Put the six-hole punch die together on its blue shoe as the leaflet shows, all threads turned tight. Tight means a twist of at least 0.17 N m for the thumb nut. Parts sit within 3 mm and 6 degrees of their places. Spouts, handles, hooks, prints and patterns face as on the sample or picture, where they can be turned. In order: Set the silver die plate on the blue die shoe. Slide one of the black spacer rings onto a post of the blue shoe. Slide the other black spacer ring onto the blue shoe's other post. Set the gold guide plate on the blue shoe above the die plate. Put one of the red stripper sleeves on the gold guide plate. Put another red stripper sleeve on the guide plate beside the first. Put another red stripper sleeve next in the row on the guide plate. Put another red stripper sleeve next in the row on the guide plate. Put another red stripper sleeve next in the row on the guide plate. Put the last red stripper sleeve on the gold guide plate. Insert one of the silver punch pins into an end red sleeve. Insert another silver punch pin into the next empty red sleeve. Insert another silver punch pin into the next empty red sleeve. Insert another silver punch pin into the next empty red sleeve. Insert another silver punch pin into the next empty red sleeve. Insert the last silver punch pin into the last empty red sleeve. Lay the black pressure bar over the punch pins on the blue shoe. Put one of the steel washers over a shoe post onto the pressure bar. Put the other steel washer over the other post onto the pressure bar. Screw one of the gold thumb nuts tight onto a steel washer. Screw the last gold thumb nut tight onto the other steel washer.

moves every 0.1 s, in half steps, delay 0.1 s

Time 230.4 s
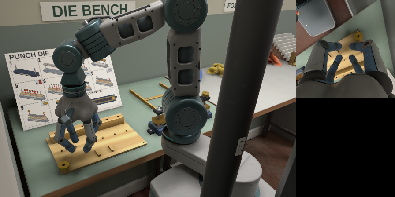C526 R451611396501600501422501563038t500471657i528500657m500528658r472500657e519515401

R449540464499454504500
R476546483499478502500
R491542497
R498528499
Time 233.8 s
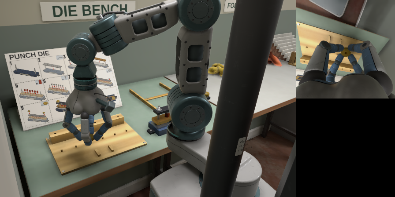C526 R462605404499600500401499484026t500479656i522500657m500524656r478500657e527515405

R607466586501412498500
R607468586501410498500t500506498m500492497
R606470588501410498500
R606474588501412498500
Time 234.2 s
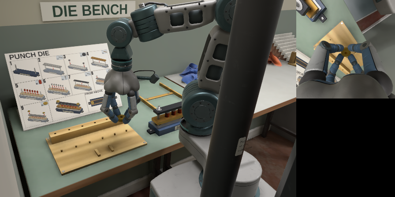C526 R484598422499600500430499428026t500479656i522500657m500523655r478500656e552516411

R607478586503412499500
R604482583503414499500
R589492571501428498500
R562506552501448498500
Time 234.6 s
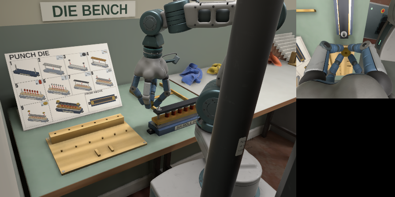C526 R506594439499600500485499401026t500479656i522500657m500523656r478500656e569517409

R533512531503470499500
R514512514503488499500
R503508503
Rt500503499i491499497m500496499r507499497
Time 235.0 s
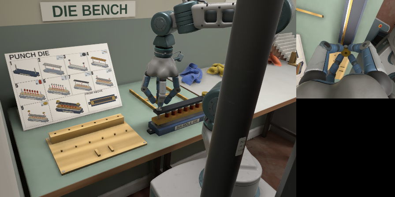C526 R513596445500600500504500400026t500479656i522500657m500523656r478500656e573517407

Rm500496498
hold
Ri491499496r508499497
R500500500
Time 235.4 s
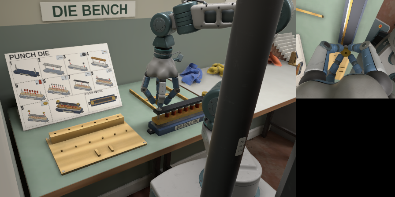C526 R513596445500600500504500400026t500479656i522500657m500524656r478500656e573517407

R500504500
R500508500
R499510502
R502510501
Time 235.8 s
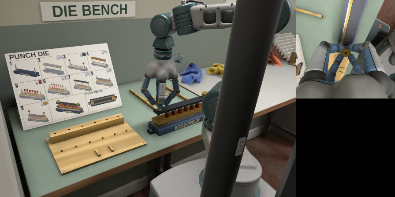C526 R513598445500600500504500400026t500479656i522500657m500524656r478500657e573517407

R502512501
R500512500
R500508500
R500504500
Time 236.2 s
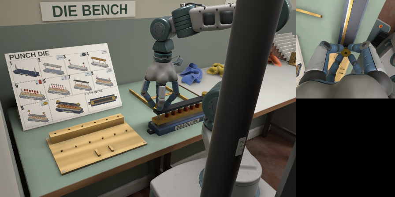C526 R513600445500600500504500400026t500479656i522500657m500524655r478500657e572516408

R500504500t500504498i490499496m500494498r510499496
Rt500505497i489499495m500493497r511499495
Rt500506497i488499494m500492497r512499494
Ri488499494r512499494
Ri488499494r512499495
R500502500500502500500t500508497i484499493m500489496r515499493
R500502500500508500500t500508496i484499492m500488495r516499492
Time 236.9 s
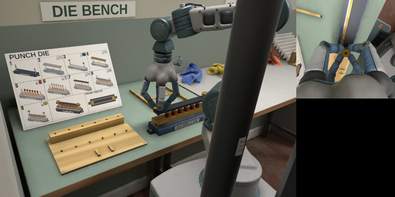C526 R513600445500600500504500400025t500479656i522500657m500524655r478500656e572516408

R500502500500516500500i483499492r516499492
R500502500500526500500t500508496i484499492r516499492
R502502501500540500500
R502502501500558500500
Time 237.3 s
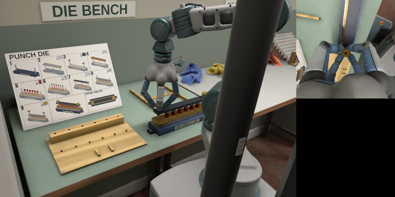C526 R513600445500600500493500400025t500480655i522500657m500523655r479500656e572516408

R500502500500578500500
R501502498500598500500
R501502498500612500500
R501502498498616499500
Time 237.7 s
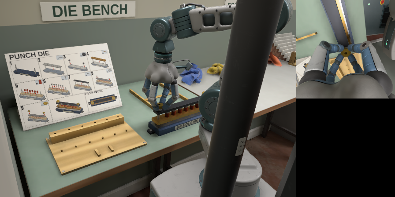C526 R513600445500600501443500418025t500480655i521500656m500523655r479500656e571517406

R501502498498616499500
R501502498500616500500
R501502498500618500500
R499502497500618500500
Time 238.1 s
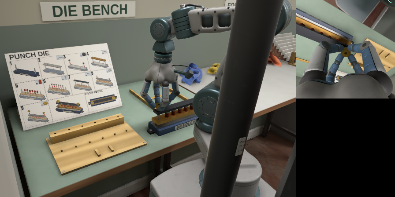C526 R513600445500600500401500486025t500480655i521500656m500523655r479500656e570518403

R498502499500616500500e487504484
R498502499500616500500
R498502499500616500500
R498502499499616502500
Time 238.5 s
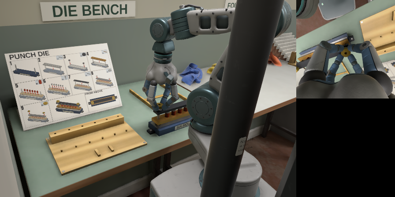C526 R513600444500600501424500565025t500480655i521500656m500523655r479500656e567519399

R498502499499616502500
R497502501498616499500
R497502501498616499500i484499492m499488494r516499492
R497502501500616500500i484499492m499488494r516499492
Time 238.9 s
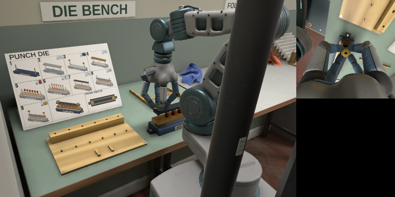C526 R512600444500600500497500600025t500480655i521500656m500523655r479500656e562520393

R499502502500614500500i484499492m499488494r516499492
R499502502500614500500i484499492m499488495r516499492e470504476
R499502502500616500500i484499492m499488495r516499492
R499502502500616500500i484499493m499488495r516499492
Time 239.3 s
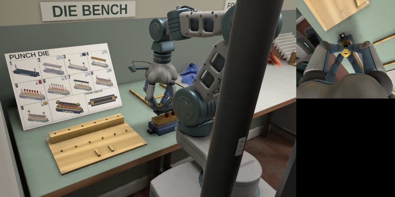C526 R512600444500600500572500570024t500480655i521500656m500523655r479500656e555521388

R499502502500616500500i484499493m499488495r516499492
R499502502500616500500i484499492m499488495r516499492
R499502502500598500500i484498492m499488495r516498492
R499502502500566500500i484498492m499488495r516498492
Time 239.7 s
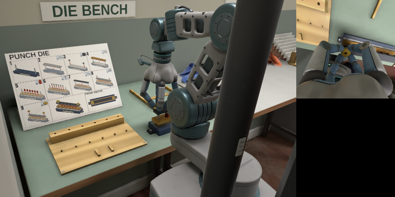C526 R512600445500600500600500493024t500480655i521500657m500523655r479500656e546521383

R500502500500536500500i484498492m499488495r516498492
Ri484498492m499488495r516498492
Ri484498492m499488495r516498492
Ri484498492m499488495r516498492
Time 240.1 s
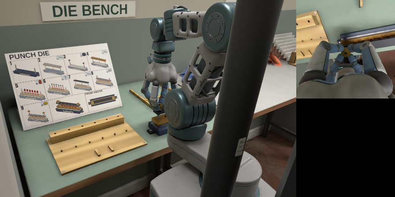C526 R512600445500600500592500461024t500480655i521500657m500523655r479500656e543521381

Ri484498492m499488495r516498492
Rt500506497i488499494m499491496r513499494
R500502500500494500500t500502499i496500498m500497499r504500498
R500502500500486500500t500499500i501500500m500501500r499500500e511500506
R499502502500476500500t500498500i502500500m500502500r498500500
R500502500500466500500i501500500
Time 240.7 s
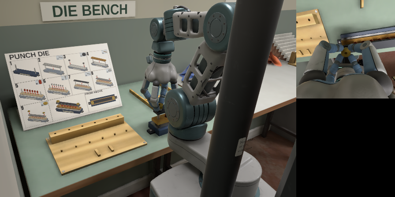C526 R512600445500600500594500467027t500478656i523500657m500524656r477500657e544521381

R500502500500450500500
R500500500500434500500
R502500501500412500500
R502500501500394500500
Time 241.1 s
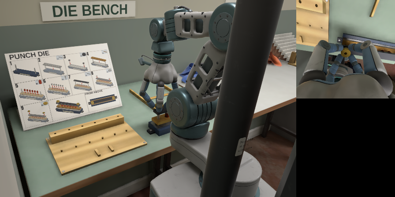C526 R512601445500600500600500506030t500477656i524500657m500526656r476500657e547521383

R502500501500386500500
R499500502500386500500m500498500e543498528
R499500502499386502500t500501500m500497500
R502500501499386502500r502500499
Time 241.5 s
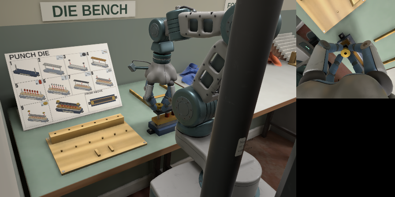C526 R512601445500600500564500577029t500477656i524500657m500525655r475500657e555521388

R502500501500384500500
R500500500500384500500t500502499
R499500502500386500500m500498499r502500499
R500500500500386500500
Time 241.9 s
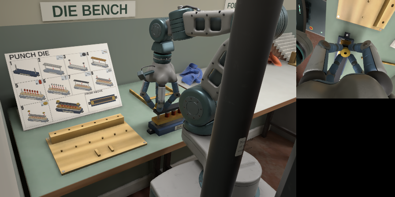C526 R512601445500600500485500599028t500476656i524500657m500524656r475500656e562520394

R502498501500386500500m500498499r503500499
R501498503500384500500t500503499m500498499
R501500503500384500500
R500500500500386500500m500497499
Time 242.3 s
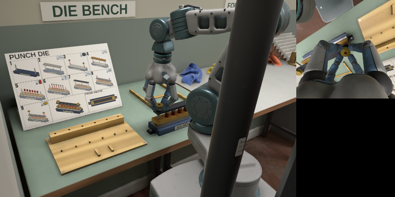C526 R513601445500600500417500556028t500476656i524500657m500523655r476500656e566519399

R500498500500386500500
R500498500500386500500t500503499
R500500500500384500500i499500499
R499500502500384500500
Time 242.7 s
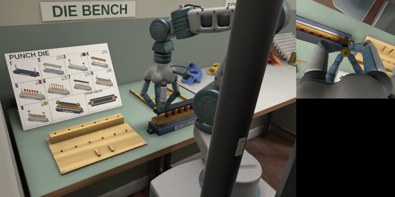C526 R513600445500600500403500476028t500477656i524500657m500523656r476500656e569518404

R500498500500384500500i498500499
R500498500502386501500t500503499m500496499
R500500500502386501500m500496498
R500498500500386500500t500503498m500495498
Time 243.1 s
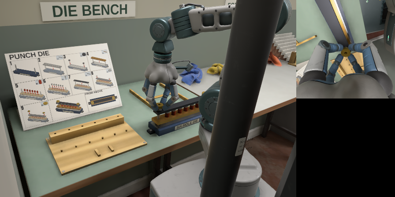C526 R513600445500600500452500412028t500477656i524500657m500524656r477500656e571517407

R500498500500388500500
R502500501500398500500
R502498501500436500500r501500500
R500498500500476500500t500504499m500495498
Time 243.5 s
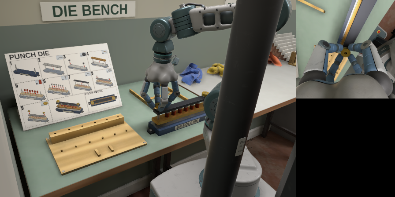C526 R513600445500600500525500403027t500477655i524500656m500523656r476500656e572516409

R500500500
Ri498500500m500494498
hold
R500500500500502500500t500499501m500498500r502500500
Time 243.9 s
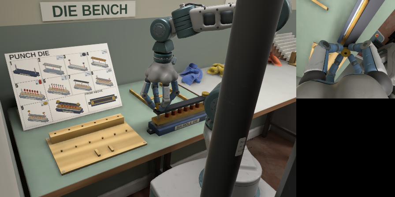C526 R513600445500600500530500404027t500477656i524500657m500523656r476500657e572516409

R500500500500508500500t500502499i493500497m500495498r507500497
R500500500500516500500t500505498i489500495m500491496r511500495
R500500500500524500500
R500500500500536500500
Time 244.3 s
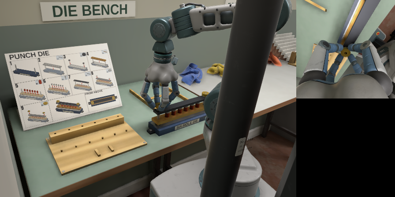C526 R513600445500600500522500402027t500477656i523500656m500523656r477500656e572516409

R500500500500554500500t500506498m500490496r510500496
R500500500500572500500t500507497i488500494m500489495r512500495
R500498500500594500500t500508496i486500493m500487494r514500494
R500498500500608500500i485500493m500486494
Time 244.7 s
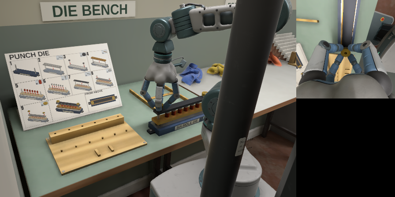C526 R513600445500600500479500402026t500478656i522500656m500523656r478500656e572517408

R500500500500614500500r514500493
R500500500500616500500i486500493
R500500500500616500500
R500500500500614500500
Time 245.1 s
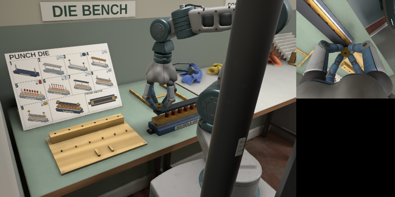C526 R513600445500600500414500450026t500478655i522500656m500522656r478500656e571517405

R500498500498614499500
R500498500498616499500
R500500500500616500500
R502500501500616500500
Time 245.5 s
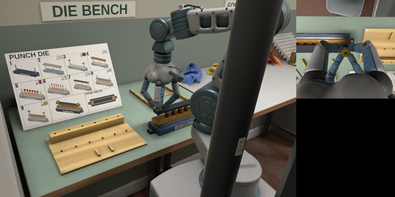C526 R513600445500600500405500530026t500478655i522500656m500522656r478500656e568518402

R502498501500614500500
R500498500500614500500
R500500500500616500500e482504479
R500500500500616500500
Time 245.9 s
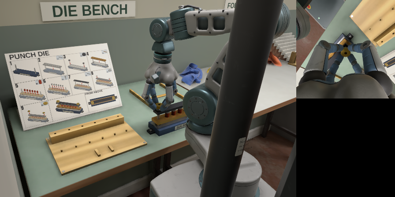C526 R513601445500600500458500591026t500478655i522500656m500522656r478500656e565520397

R500498500500614500500
R500498500500614500500
R502500501500616500500
R502500501500616500500
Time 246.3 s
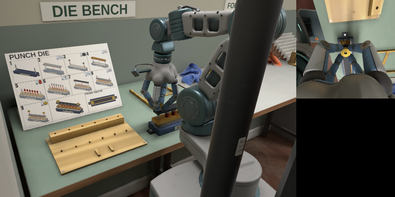C526 R513601445500600500539500592026t500478655i522500656m500522656r478500656e560521392

R500498500500614500500
R500498500500614500500e468502476
R500500500500616500500i486499493r513499494
R500500500500614500500
